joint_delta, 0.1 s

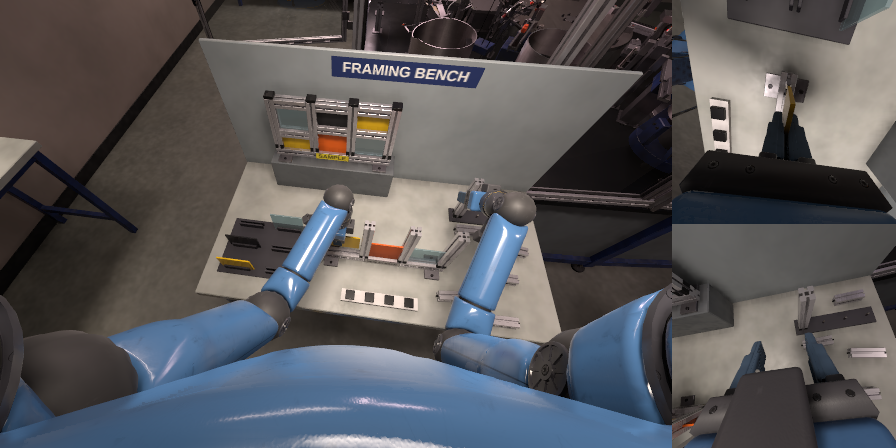R joints 26 6 112 12 -77 -16, 561 -404 255, 67 -10 -74, -15 -99 0, 58. L joints -29 20 78 0 -98 -70, 498 -12 118, -1 0 -100, 99 -16 -1, 8. Torso joints 845. Base. Camera 98 -2 909, 50 0 -86, -1 -100 0

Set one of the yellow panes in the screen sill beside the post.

R536545403531555452500 L499500498501503501492 B500500500
